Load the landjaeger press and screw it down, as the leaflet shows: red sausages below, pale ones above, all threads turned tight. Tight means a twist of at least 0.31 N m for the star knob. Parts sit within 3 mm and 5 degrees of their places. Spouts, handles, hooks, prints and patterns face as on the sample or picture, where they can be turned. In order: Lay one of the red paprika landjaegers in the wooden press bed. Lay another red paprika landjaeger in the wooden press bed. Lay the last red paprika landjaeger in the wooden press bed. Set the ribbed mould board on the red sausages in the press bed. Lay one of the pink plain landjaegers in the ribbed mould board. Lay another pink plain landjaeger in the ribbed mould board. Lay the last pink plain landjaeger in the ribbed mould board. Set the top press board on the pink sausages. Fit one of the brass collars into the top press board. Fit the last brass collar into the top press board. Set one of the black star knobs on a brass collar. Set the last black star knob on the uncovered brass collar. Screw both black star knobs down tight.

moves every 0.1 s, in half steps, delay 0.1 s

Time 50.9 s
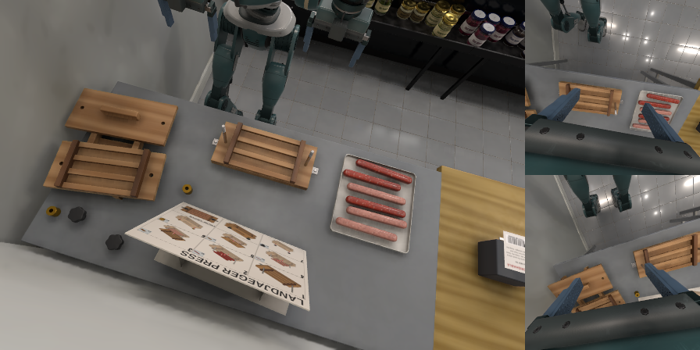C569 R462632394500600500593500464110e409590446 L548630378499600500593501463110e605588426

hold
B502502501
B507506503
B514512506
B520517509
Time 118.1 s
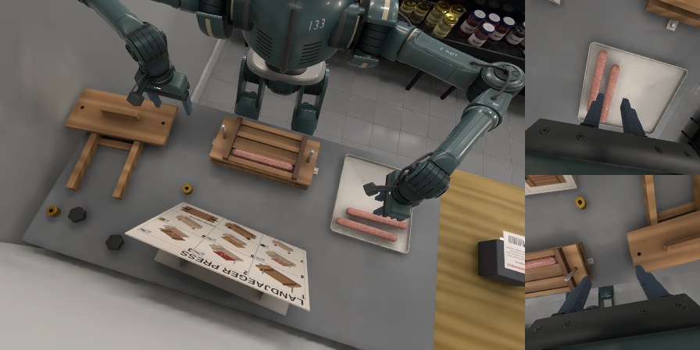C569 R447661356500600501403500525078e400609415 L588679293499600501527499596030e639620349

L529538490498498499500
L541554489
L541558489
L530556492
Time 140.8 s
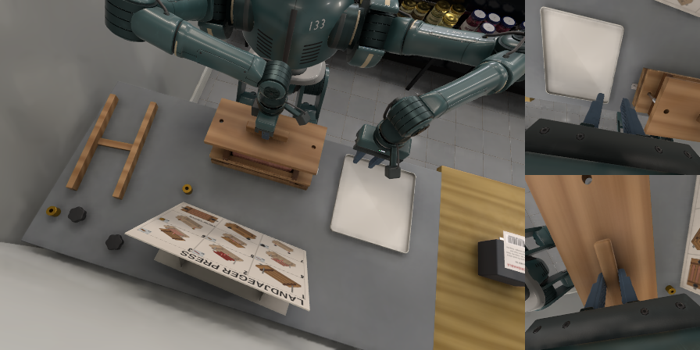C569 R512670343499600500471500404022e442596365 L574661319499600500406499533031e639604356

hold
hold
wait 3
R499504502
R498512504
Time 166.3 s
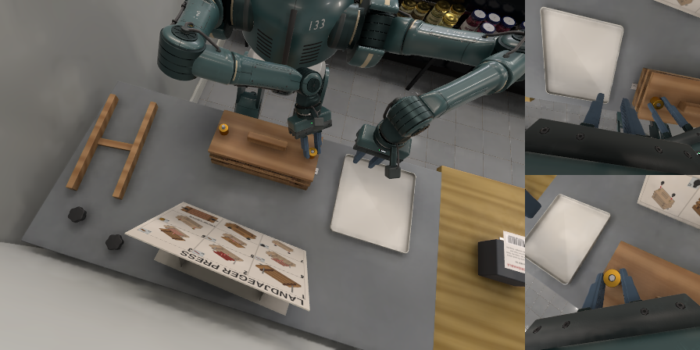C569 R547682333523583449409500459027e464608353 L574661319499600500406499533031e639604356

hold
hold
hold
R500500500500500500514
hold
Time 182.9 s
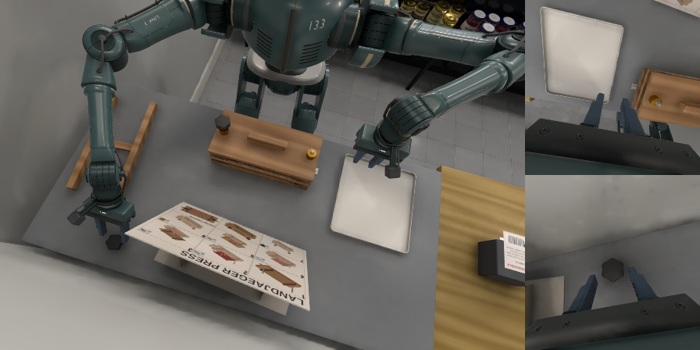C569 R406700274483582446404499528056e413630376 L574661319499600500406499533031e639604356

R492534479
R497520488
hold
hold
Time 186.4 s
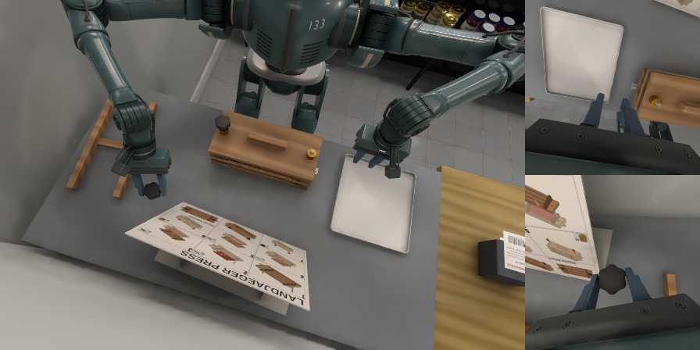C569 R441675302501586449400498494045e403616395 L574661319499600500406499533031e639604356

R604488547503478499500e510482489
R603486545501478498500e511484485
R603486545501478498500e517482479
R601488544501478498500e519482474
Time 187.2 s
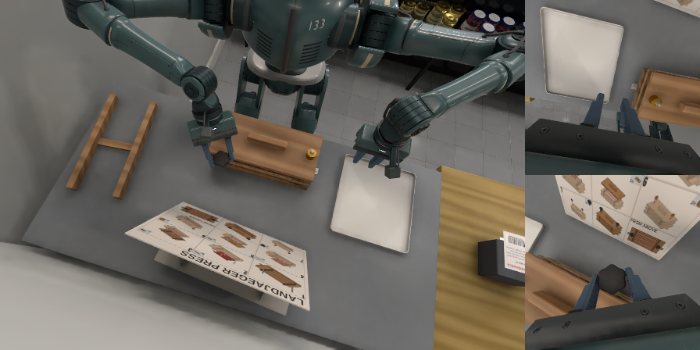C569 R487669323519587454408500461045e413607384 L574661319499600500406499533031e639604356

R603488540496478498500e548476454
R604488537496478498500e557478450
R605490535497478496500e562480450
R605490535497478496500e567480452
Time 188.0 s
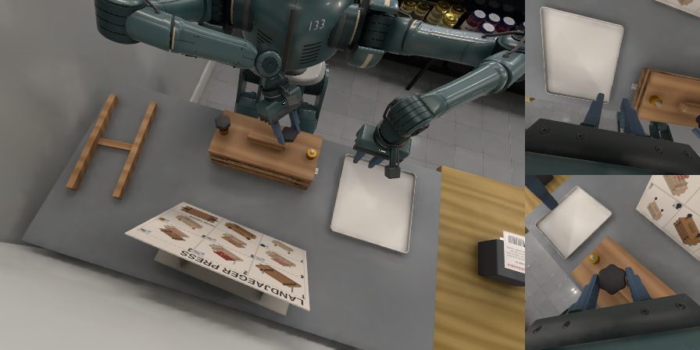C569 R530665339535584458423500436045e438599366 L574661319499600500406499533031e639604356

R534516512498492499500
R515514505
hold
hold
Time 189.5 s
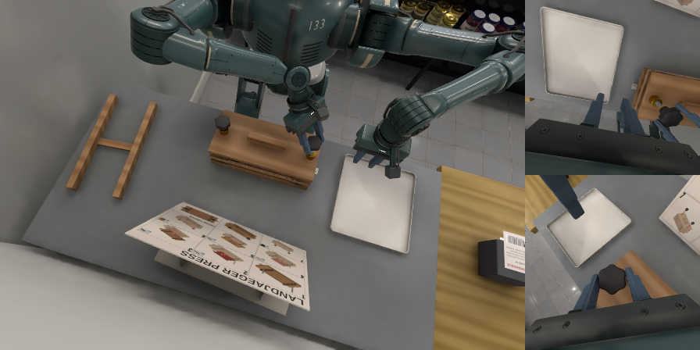C569 R546671334538583460428499431045e453603358 L574661319499600500406499533031e639604356

R503516499
R500514500
R500512500e503500499
R500508500
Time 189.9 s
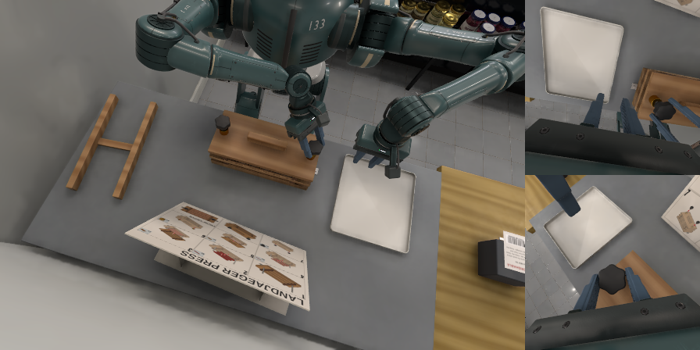C569 R547674333539583459428499431045e454605356 L574661319499600500406499533031e639604356

hold
hold
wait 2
R499500502500500500511
hold
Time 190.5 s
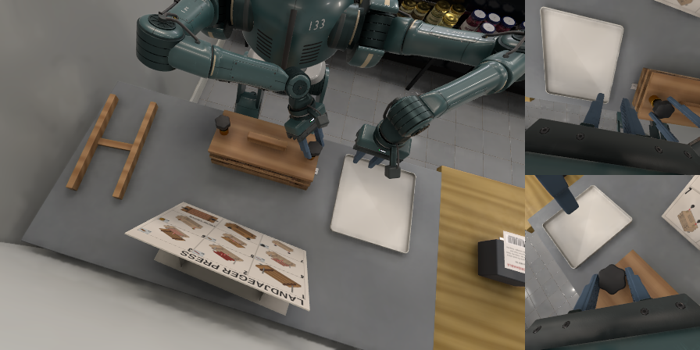C569 R547675333539583459428499430046e454605356 L574661319499600500406499533031e639604356

R500500500
hold
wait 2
R498474499 L477500511500500500525
R493450501502500501500 L452502526
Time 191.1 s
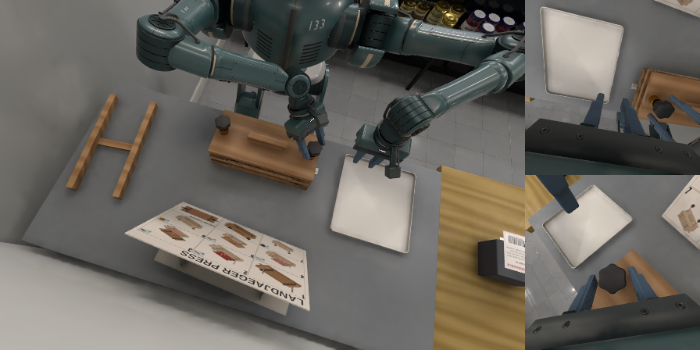C569 R547675333538583460428499430056e454605356 L574661319499600500405499533031e639604356

R464448510506500505500 L431504538
R437458521513500511500 L419504543
R416476526515500514500 L418502543e439462471
R407492528516500517500 L423502541e437464474
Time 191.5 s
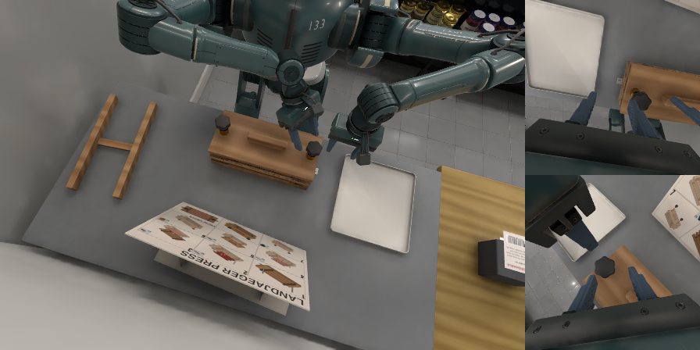C569 R537664335534587465428500431056e447600361 L558662327500600500406500533056e631599351

R403500531518500518500 L440502533e448476479
R403502531520500518500 L457504524e460486485
R403502531520500518500 L476502513
R401500530520500518500
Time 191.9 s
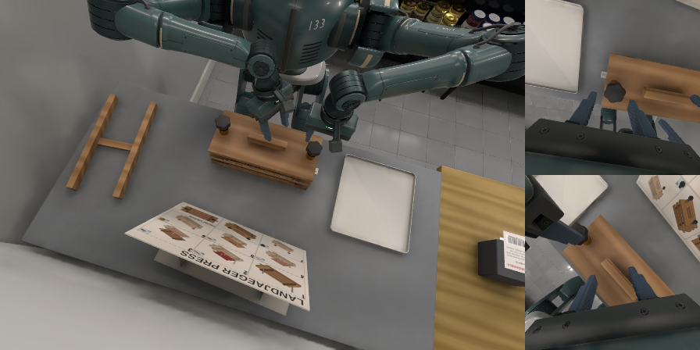C569 R516664342522595477428500431056e432599369 L546662334500600500406500533056e619593346

R401500530520500518500e446502547
R403500531518500518500
R406498530518500518500
R412500526518500518500
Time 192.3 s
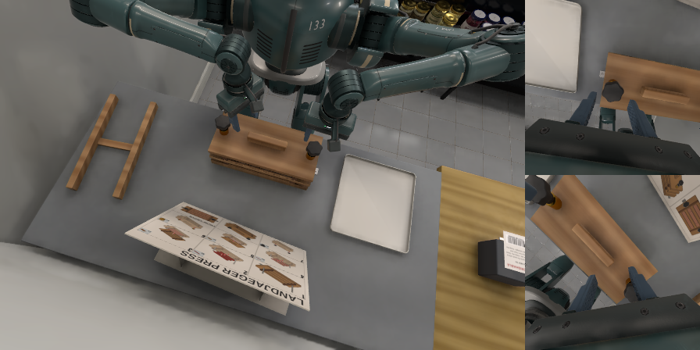C569 R494663349510599490428500431056e420601380 L545662334499600500406499533056e619593346

R428500521514500513500
R448500515509500509500
R473500509505500507500
hold
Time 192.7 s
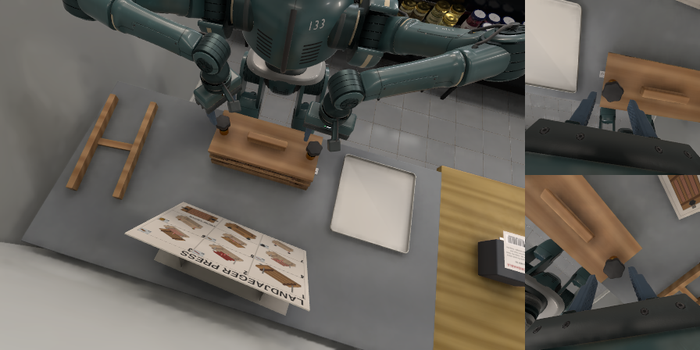C569 R480663353502600500428501431056e412604387 L545662334499600500406499533056e619593346

hold
hold
hold
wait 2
R500518500 L500518500
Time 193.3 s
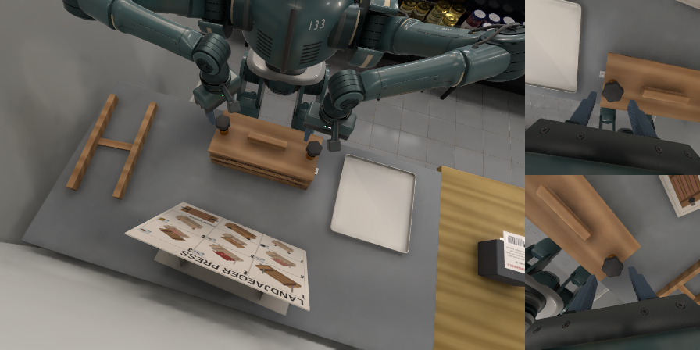C569 R480663353500600500428500431056e412603387 L545662334499600500406499533056e619593346

R500536500 L498536499
R498542499e498510495 L498542499501500498500
R501540498 L500538500
R500534500 L499534502
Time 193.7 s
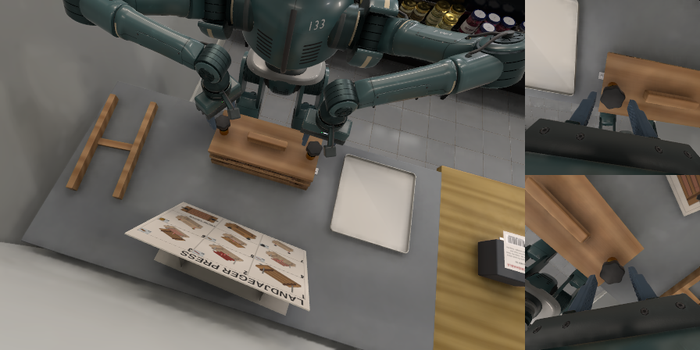C569 R480670353500600500428500431056e412605386 L545669334500600501405500533056e617595344

R499530502 L500530500
R500518500 L500518500
L500506500
hold
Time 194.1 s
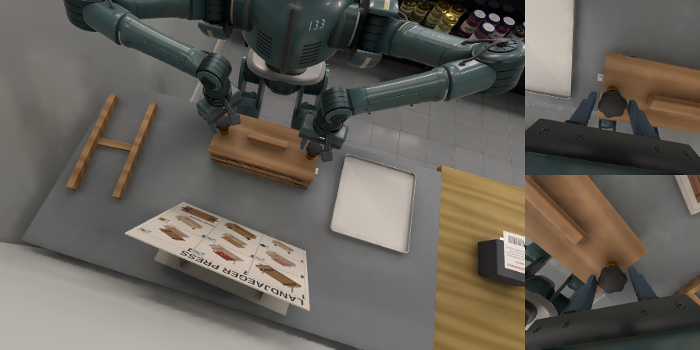C569 R480676353500600500428500431056e412608384 L545675334500600501406500533056e616597342

hold
R500500500500454500497 L500500500500476500500
R500500500500408500500 L500500500500452500500
R500500500500392500500e496512498 L500500500500444500500e494482508
R498500499500390500500 L500498500500444500500
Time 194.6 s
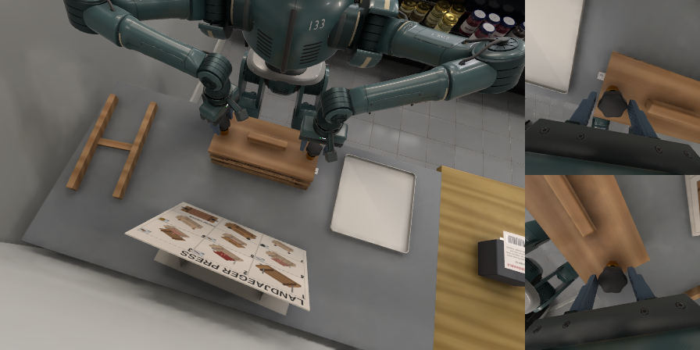C569 R480676353500600500455500411053e412610384 L545675334500600501401500515056e616597342

R500500500500390500500 L500498500500444500500
R500500500500392500500e496510498 L500500500500444500500
R500500500500392500500 L501500498498444499500
R500500500500392500500 L500500500498444499500
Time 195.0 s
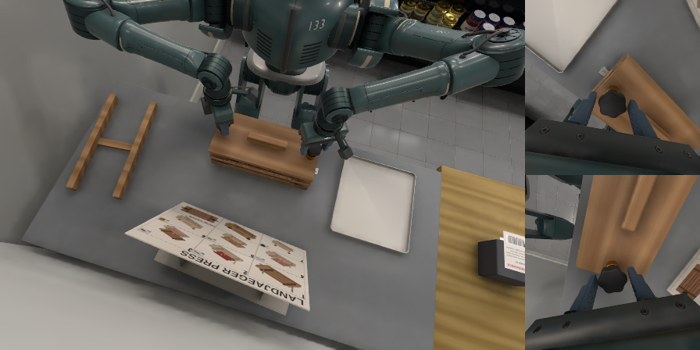C569 R480676353500600500537500407053e411612383 L545675334500600501404500472056e615593344

R500500500501390498500e496514498 L500500500500444500500
R500500500500390500500 L500500500500444500500
R500500500500390500500e499510497 L500500500500444500500
R500500500500390500500 L500500500500446500500
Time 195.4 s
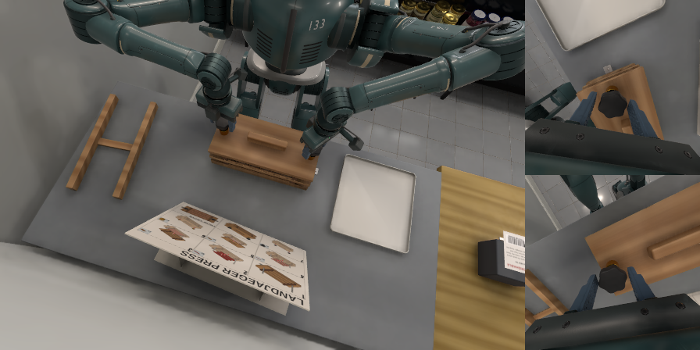C569 R480675353500600500593500464053e411615383 L545675334500600500424500435056e614590345

R500500500500392500500e498508499 L500500500500446500500e489482510
R500500500500390500500 L500500500500444500500
R500500500500390500500 L500500500500444500500
R500500500500398500493e496508500 L500500500500448500493
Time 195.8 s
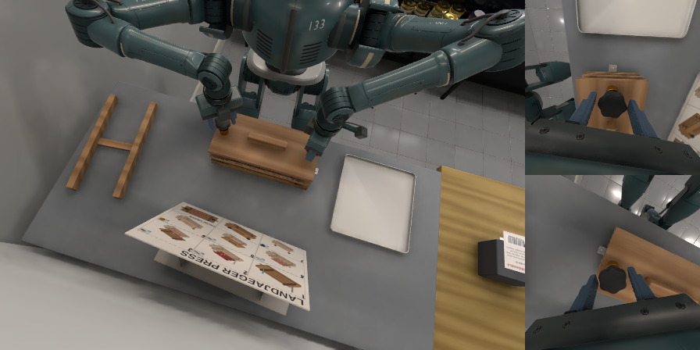C569 R480675353500600500589500545053e410618382 L545675334500600500458500409056e612587347

R498500499500438500500 L500500500500470500500
R500500500500488500500 L500500500500498500493
R500500500500544500493 L500500500500546500493
R500500500500588500500 L500500500500588500500
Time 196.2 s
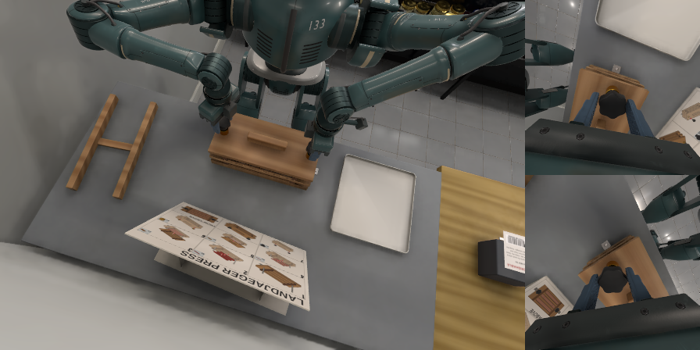C569 R480676353500600500560500580046e410619382 L545675334500600500479500402048e610585348

R500500500500606500493e500486504 L499500502502606501493
R498500499500610500500 L499500502502610501500
R498500499500610500500 L499500502500610500493e511526487
R498500499500608500500 L499500502500610500500
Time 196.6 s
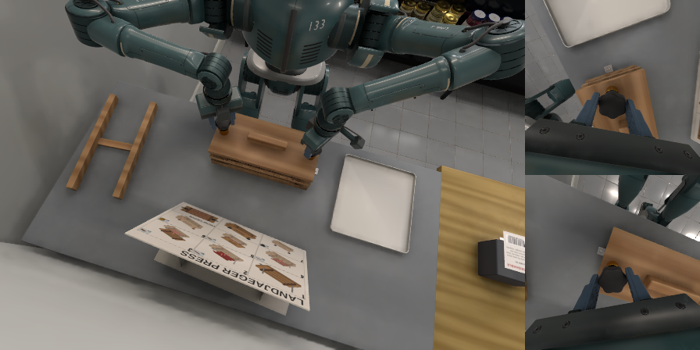C569 R480676353500600500598500519045e410617383 L545675334500600501419500441045e614591345

R498500499500608500500e504486502 L499500502502610501500
R498500499500608500500 L499500502502608501500
R498500499500610500500 L501500503500610500500
R498500499500610500500e504486502 L501500503500610500500e507520495
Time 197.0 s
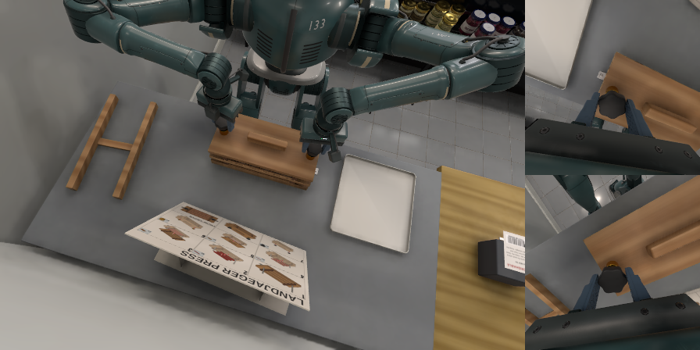C569 R480676353501600500574500433045e411614383 L545675334500600500405500530045e617598341

R498500499502608501500 L501500503502608501500
R498500499502608501500 L501500503502610501500
R498500499502608501500e504484502 L501500503502610501500e505518494
R498500499502610501500 L502500501502608501500
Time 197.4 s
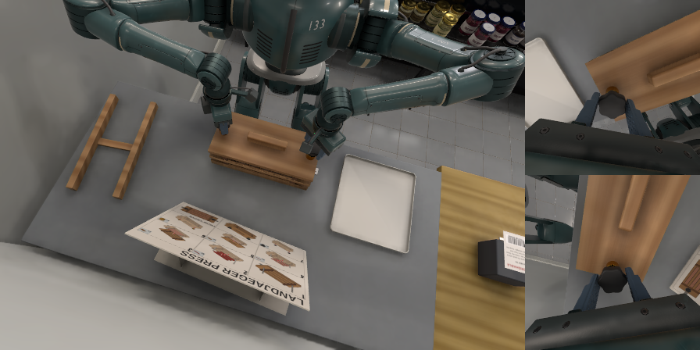C569 R480676353501600500501500400045e411611384 L545675334500600500458500591045e618602340

R498500499502608501500 L502500501502608501500
R499500502502608501500e505484503 L502500501503610499500
R499500502502608501500 L502500501503608499500
R499500502502610501500 L502500501502608501500e504514497
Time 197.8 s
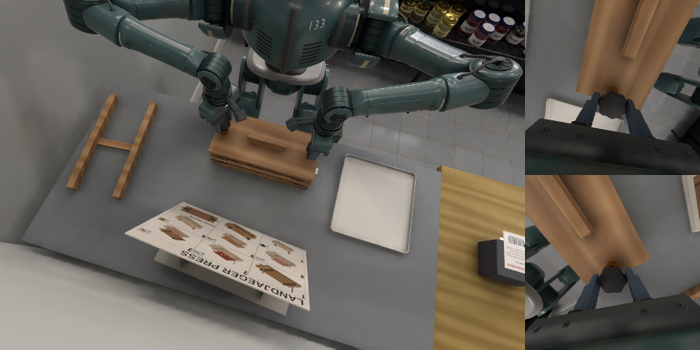C569 R480676353500600499434500425045e412608384 L545675334500600500529500596045e619606339

R499500502503610499500e507482503 L502500501502608501500
R499500502503608499500 L500500500501610498500
R500500500503608499500 L501500498501608498500
R500500500501608498500e507482503 L501500498500608500500e501514498
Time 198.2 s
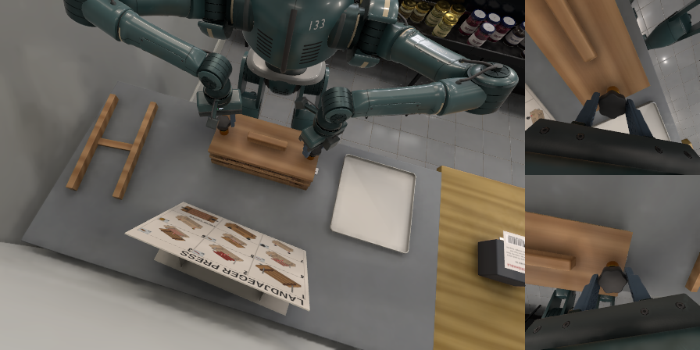C569 R480676353500600500400500498045e413605385 L545675334499600501590500543045e620609338

R502500501500608500500 L501500498500610500500
R502500501500608500500 L500500500500608500500
R502500501500610500500 L498500499500608500500e500512496
R502500501500608500500 L498500499500608500500
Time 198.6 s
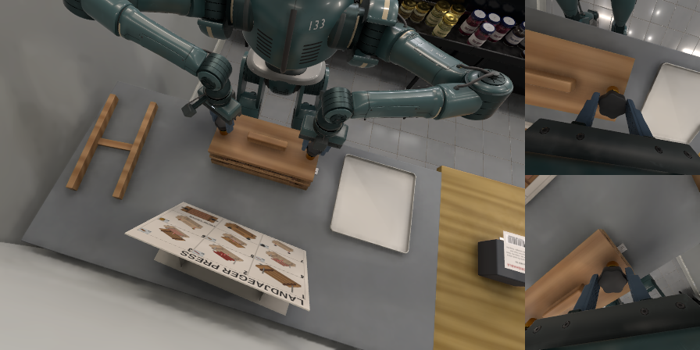C569 R480676353500600500431500572045e415601386 L545675334500600501593501463045e620613337

R502500501501608498500e510476507 L498500499500610500500
R502500501501602498500 L498500499500602500500
R502500501500562500500 L498500499499562502500
R502500501500520500500 L498500499499522502500
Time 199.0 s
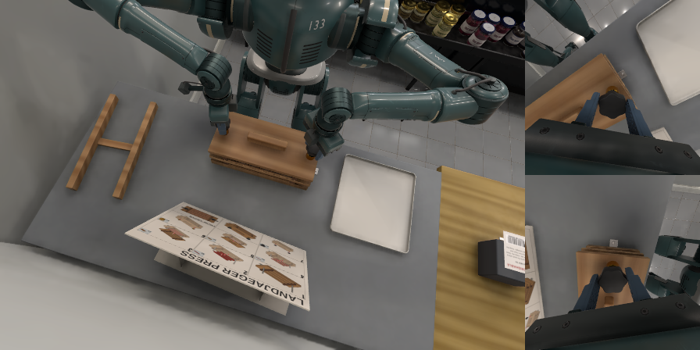C569 R480676353500600500505500600045e417596387 L545675334500600501538501407045e620616336

hold
hold
R502500501500454500510 L497500501500454500510e499488502
R502500501500408500509 L497500501500408500509
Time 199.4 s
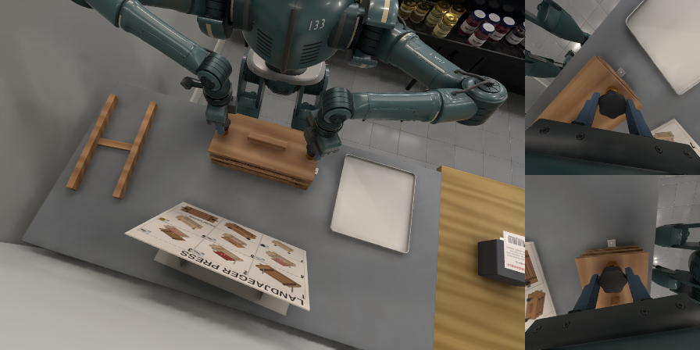C569 R480676353500600500514500599045e417596387 L545675334500600501528501404045e620616336

R502500501500392500500 L498500499500392500500
R500500500500392500500 L500500500500392500500e500484504
R498500499500392500500 L500500500500392500500
R498500499500392500500e493516497 L500500500500392500500
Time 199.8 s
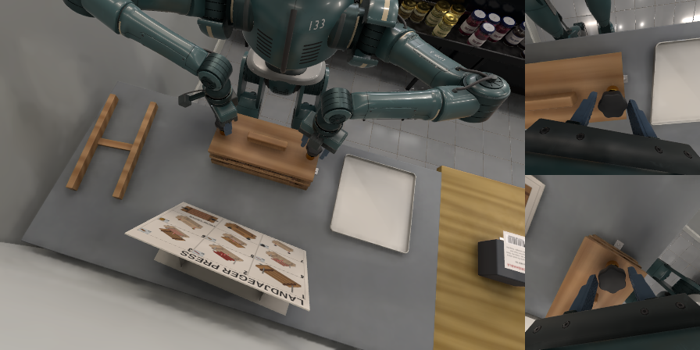C569 R480676353500600500443500582054e415600386 L545675334500600501586501449054e620613337

R500500500500392500500 L500500500500392500500
R501500498498392499500 L500500500498394499500e497482505
R500500500498392499500e494516499 L500500500498394499500
R499500502500392500500 L500500500500392500500
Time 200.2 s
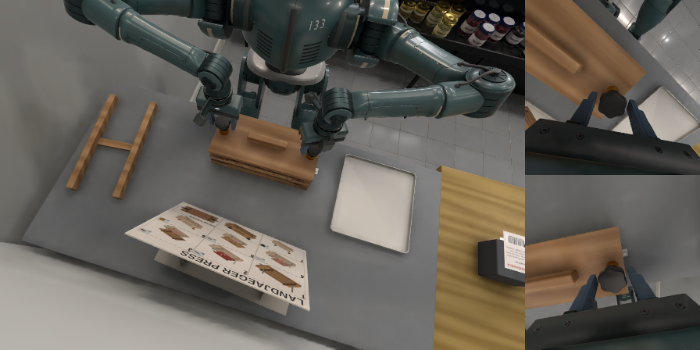C569 R480676353500600500400500504054e413605385 L545675334500600500593500537054e619609338

R500500500500392500500 L500500500500392500500
R501502498500392500500e496514498 L500500500500394500500e496482505
R498500499500392500500 L500500500500394500500
R500500500500392500500 L500498500500392500500
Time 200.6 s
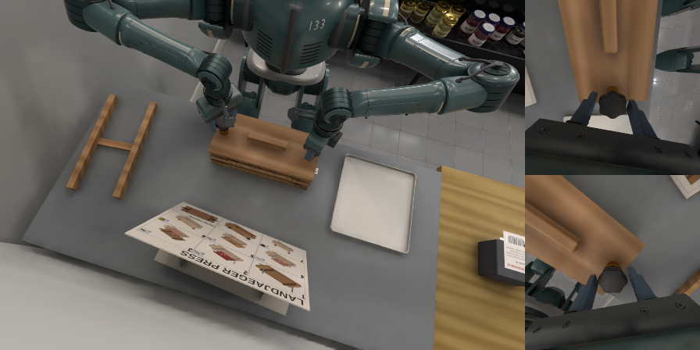C569 R480676353500600500423500437054e412608384 L545675334500600501545499589054e619607339

R500500500500392500500e496512498 L500500500500392500500e495480506
R500500500500394500500 L500500500500394500500
R500500500500392500500 L500500500500394500500
R500500500500392500500e496512498 L502500501501394498500e492480507
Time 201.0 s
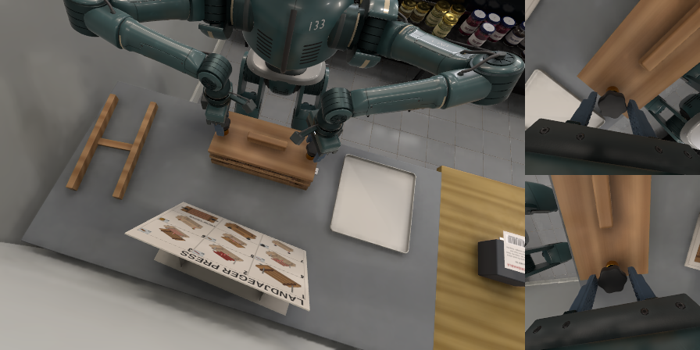C569 R480676353500600500493500400054e412611384 L545675334499600501466499594054e618603340

R500500500500394500500 L500500500501392498500
R500500500500392500500e496510498 L500500500498392499500
R500500500501392498500 L500500500498394499500
R500500500500394500500 L500500500500394500500e490474511
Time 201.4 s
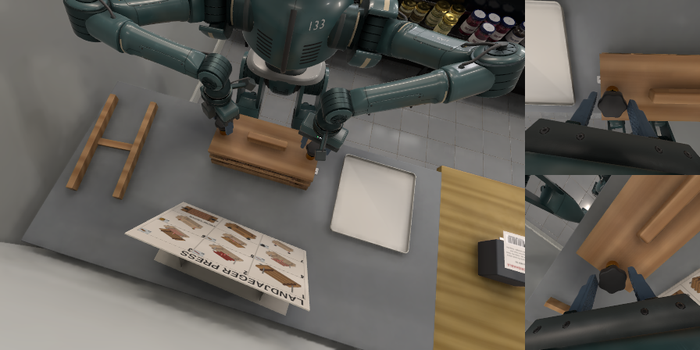C569 R480676353500600500569500428054e411614383 L545675334500600501408500539054e617598342

R500500500500392500500 L500500500500392500500
R500500500500392500500e498506499 L500498500500394500500
R498500499500392500500 L500500500501394498500
R500500500500394500500 L500500500501394498500
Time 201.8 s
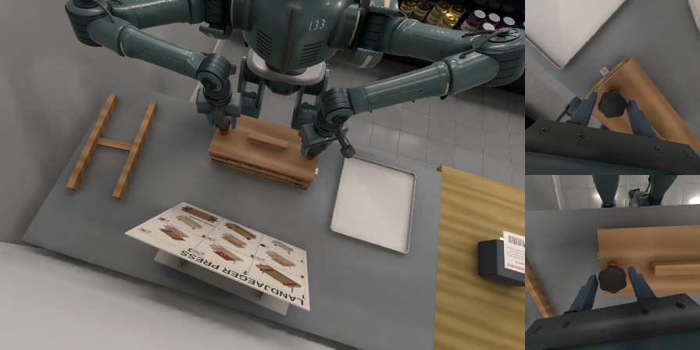C569 R480676353500600500600500501054e410616383 L545675334499600501408500460054e615593344

R500500500500392500500e498510499 L500500500500392500500e484470515
R500500500500400500493 L500500500498400499493
R500500500500438500500 L500500500498440499500
R500500500500488500493 L500500500500488500493
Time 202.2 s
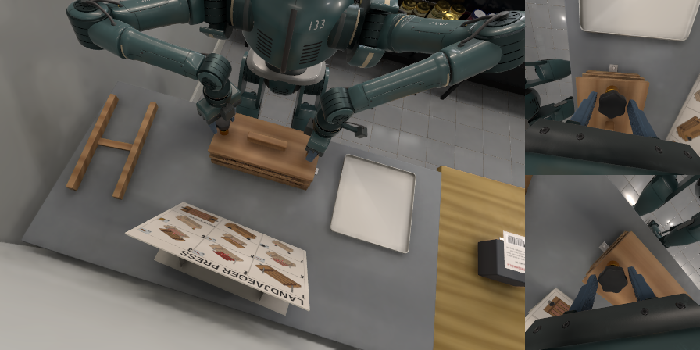C569 R480676353500600500569500572054e410619382 L545675334500600501465500406051e611587347

R500500500500544500493 L502500501502544501493
R500500500500588500500e500484504 L502500501502588501500
R500500500500606500500 L500500500500606500500
R498500499500610500500 L500500500500608500493
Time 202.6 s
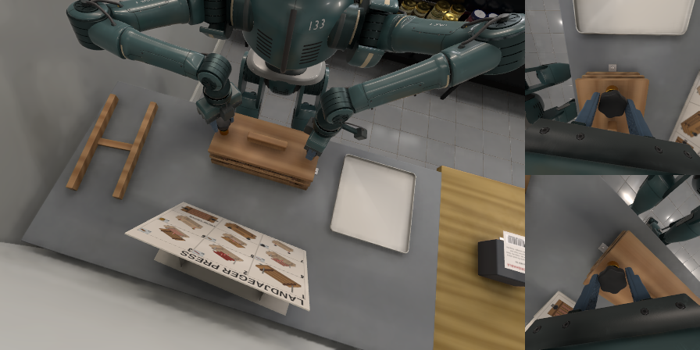C569 R480676353500600500585500553045e410618382 L545675334499600501442500419045e613589346

R498500499500610500493 L500500500500610500500
R498500499500610500500e504486502 L500500500500608500500e509522491
R498500499500610500500 L500500500500608500500
R498500499500608500500 L500500500500610500500
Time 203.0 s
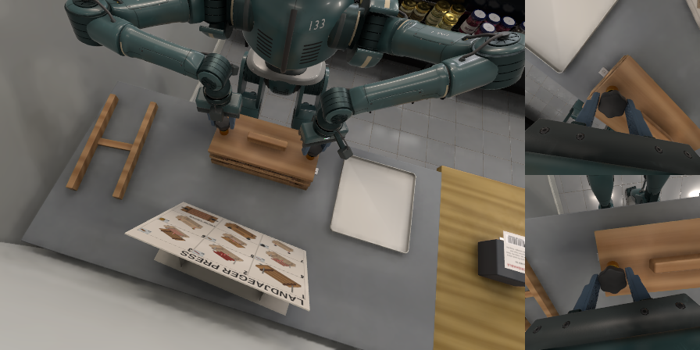C569 R480676353501600500596499473045e410616383 L545675334500600501401500487045e615595343

R498500499502608501500e504486502 L500500500502610501500
R498500499502610501500 L500500500502608501500
R498500499502610501500 L500500500500608500500e505516494
R498500499501610503500 L500500500500608500500
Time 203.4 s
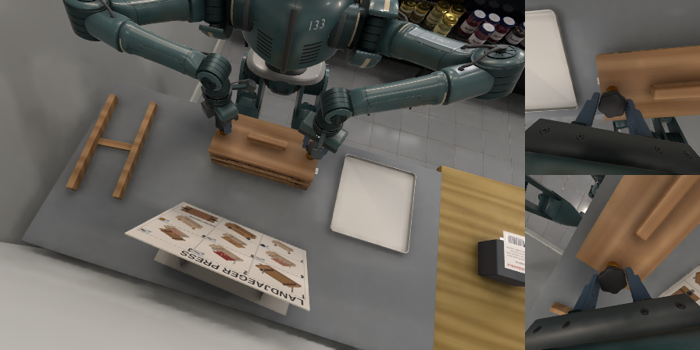C569 R480676353501600500545500411045e411613384 L545675334500600501424500565045e617601340

R498500499502610501500e506484501 L500500500502610501500
R498500499502608501500 L500500500502610501500
R497500501502608501500 L500500500502608501500e504516495
R497500501502608501500 L500500500502608501500
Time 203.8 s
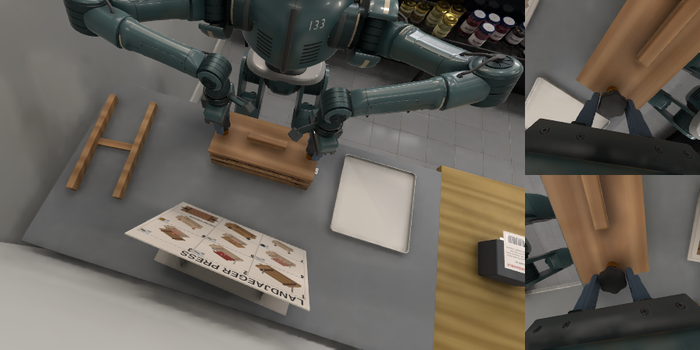C569 R480676353501600499464500407045e412610384 L545675334500600500497500600045e618605339

R499500502502610501500e505482503 L500500500502610501500
R499500502503610499500 L500500500502608501500
R499500502503608499500e505482504 L499500502502608501500e500512496
R499500502503608499500 L499500502500608500500
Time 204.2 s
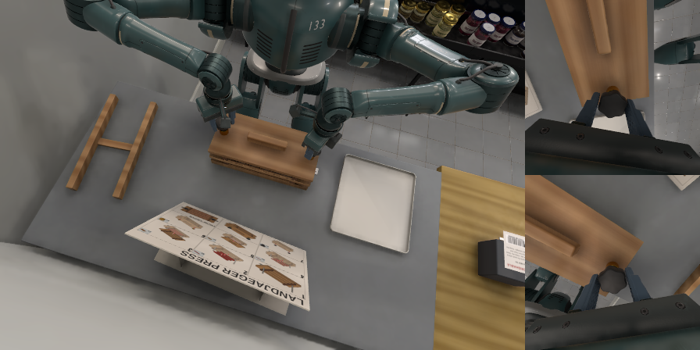C569 R480676353500600499407500463045e413607385 L545675334499600500571500570045e620609338

R499500502501610498500 L499500502500610500500
R501500503500608500500e506482505 L499500502501610498500
R502500501500608500500 L499500502500608500500e499510497
R502500501501608498500 L499500502500608500500
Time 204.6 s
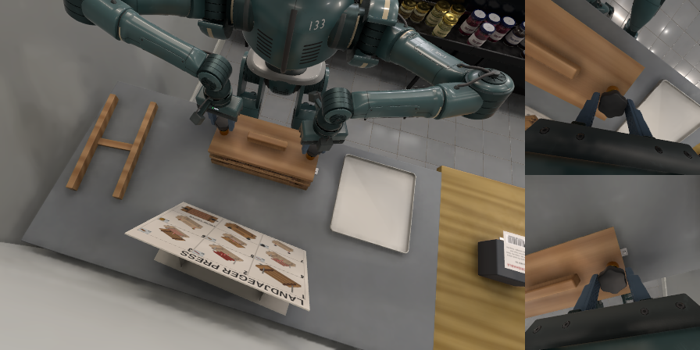C569 R480676353500600500415500553045e414602386 L545675334500600500599501485045e620612337

R502500501501608498500 L499500502500608500500
R502500501500608500500e509478504 L499500502500610500500e500510496
R502500501500608500500 L499500502500610500500
R502500501500602500500 L499500502500602500500
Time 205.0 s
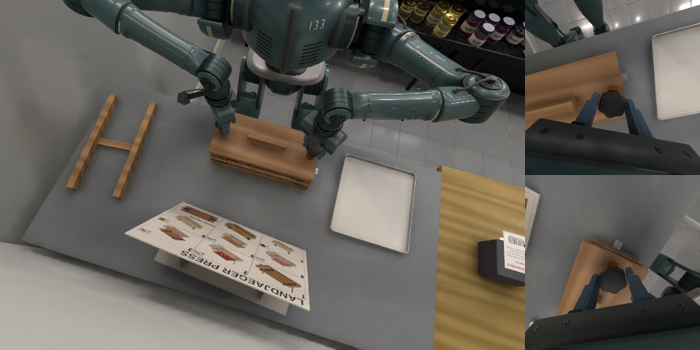C569 R480676353500600500471500596045e415599386 L545675334500600500564501423045e620615336

R502500501500564500500 L499500502500562500500
L500500500500522500500
hold
hold
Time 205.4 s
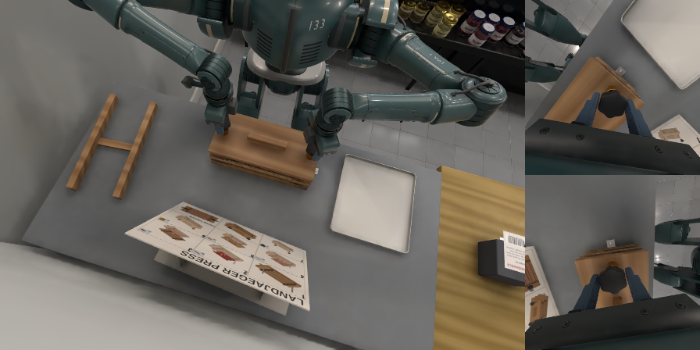C569 R480676353500600500520500598045e417597387 L545675334500600500520500402045e620617336

R502500501500454500510 L500500500500452500510e496486503
R502500501500408500509 L500500500500406500509
R502500501501390498500e494518495 L500500500500392500500
R500500500500390500500 L500500500500392500500
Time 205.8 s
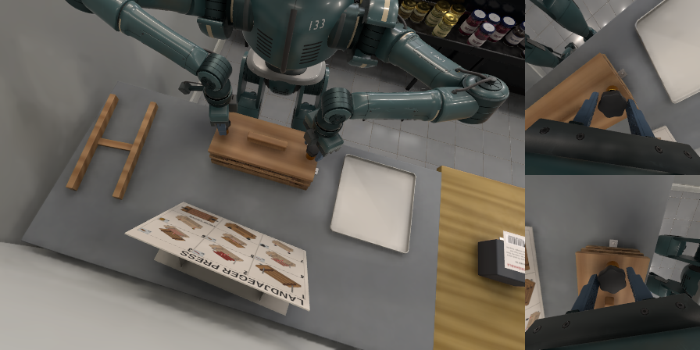C569 R480676353500600500476500597054e415599386 L545675334500600500561501420054e620614336

R500500500500392500500 L500500500500392500500e498486504
R500500500500390500500 L500500500500390500500
R498500499498390499500 L500500500500390500500
R500500500498392499500e494514499 L500500500501392498500e496484505
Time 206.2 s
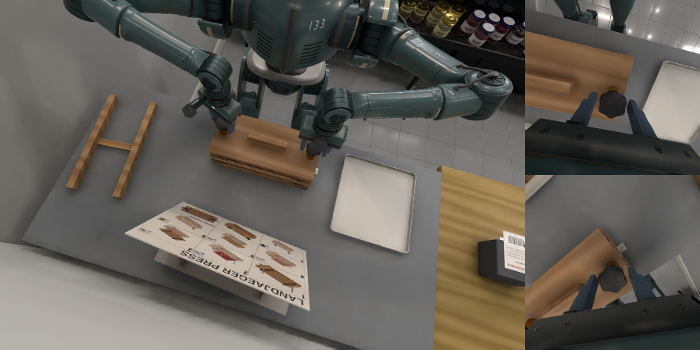C569 R480676353500600500417500556054e414603385 L545675334500600500598500481054e620612337

R500500500500392500500 L500500500500392500500
R500500500500392500500 L500500500500392500500
R501500498500392500500e495514497 L500500500500392500500e498482504
R500500500500392500500 L500500500500392500500
